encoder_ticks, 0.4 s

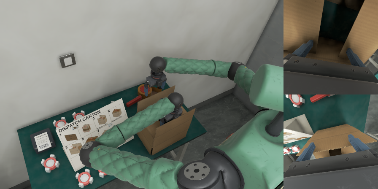R joints 58 36 -65 111 68 -103 71, 703 -99 316, -1 0 -100, -7 -100 0, 110. L joints 56 23 -85 119 58 -97 90, 517 -83 211, 0 -1 -100, -6 -100 1, 110. Torso joints 910. Base. Camera 5 567 1375, 51 -41 -75, -59 -81 5
2713,2460,1306,3313,2817,876,2853,110,2690,2307,1084,3406,2709,943,3067,110,910,0,0,2048

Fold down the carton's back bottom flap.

2713,2467,1290,3326,2839,883,2869,110,2689,2308,1082,3405,2708,945,3064,110,910,0,0,2048
